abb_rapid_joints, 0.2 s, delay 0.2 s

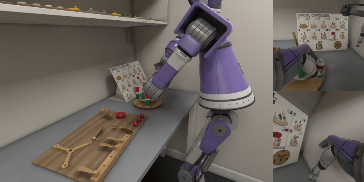R joints -63 132 30 108 25 -79 140, 490 -400 172, 27 -32 -91, 59 -69 42, 96, tips 15 -12 123, 21 106 124, 4 106 125, -13 107 122. L joints 49 11 -80 103 -3 -73 110, 385 -161 109, 10 -54 -84, -98 -19 1, 13, tips 14 -26 124, 15 -64 125, 7 -45 63, -10 -43 56. Torso joints 520. Base. Camera -135 899 501, 53 -78 -33, -84 -54 -4
T_ROB_R: MoveAbsJ [-63.4,132.1,30.1,107.9,25.1,-79.1,140.4], vmax, fine, tool0;
T_ROB_R: g_MoveTo 96.0;
T_ROB_R: Set_thumb [14.9,-12.1,123.0];
T_ROB_R: Set_index [21.1,105.7,124.2];
T_ROB_R: Set_middle [4.0,106.3,125.3];
T_ROB_R: Set_ring [-12.5,106.7,121.6];
T_ROB_L: MoveAbsJ [49.0,10.5,-80.5,103.2,-2.9,-73.4,110.4], vmax, fine, tool0;
T_ROB_L: g_MoveTo 13.5;
T_ROB_L: Set_thumb [14.3,-26.1,124.2];
T_ROB_L: Set_index [15.0,-63.9,125.5];
T_ROB_L: Set_middle [6.8,-45.2,62.9];
T_ROB_L: Set_ring [-9.9,-42.7,56.1];
Set_torso [520.5];
Set_base [0.0,0.0,0.0];

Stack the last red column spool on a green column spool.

T_ROB_R: Set_thumb [14.9,-12.0,123.1];
T_ROB_R: Set_index [21.1,105.6,124.2];
T_ROB_R: Set_ring [-12.6,106.7,121.6];
T_ROB_L: g_MoveTo 15.7;
T_ROB_L: Set_thumb [14.6,-23.9,124.3];
T_ROB_L: Set_index [15.3,-66.0,125.6];
T_ROB_L: Set_middle [6.8,-45.2,62.8];
T_ROB_L: Set_ring [-9.8,-42.7,56.1];
Set_base [-0.1,0.1,0.0];
